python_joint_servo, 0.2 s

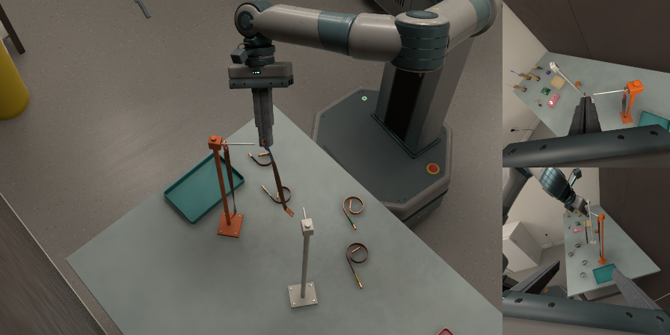R joints 79 40 -38 82 -66 97 -21, 652 -191 1303, -1 79 -61, 94 -20 -27, 128. L joints 125 21 -118 97 -95 100 104, 684 238 1252, 35 60 -72, 67 -70 -26, 2. Torso joints 774. Camera 1094 870 2474, -25 -43 -87, -82 57 -5
right.servo_j([1.374, 0.694, -0.659, 1.432, -1.151, 1.688, -0.361])
right.gripper.move(0.128)
left.servo_j([2.185, 0.365, -2.060, 1.694, -1.653, 1.747, 1.807])
left.gripper.move(0.002)
torso.move(0.774)

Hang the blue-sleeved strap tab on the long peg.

left.servo_j([2.185, 0.369, -2.061, 1.697, -1.655, 1.746, 1.807])
left.gripper.move(0.000)
